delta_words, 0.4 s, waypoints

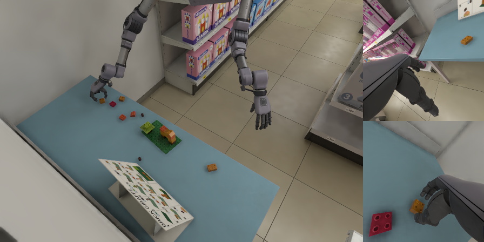R -585 1085 1058, -2 100 -1, -95 -3 -31, 46, tips 15 17 124, 23 78 125, 5 77 125, -11 40 66, -27 38 60. L 357 959 750, 0 100 0, -14 0 99, 96, tips 15 12 123, 26 -105 124, 5 -106 125, -16 -106 122, -40 -102 103. Base. Camera 1121, -3 79 61, 100 4 0

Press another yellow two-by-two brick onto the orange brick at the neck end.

R right 1 down 20 near 1 tipaway 0 close 32t500513500i499488500m500488500r500500500l500500500 L right 0 B500500500
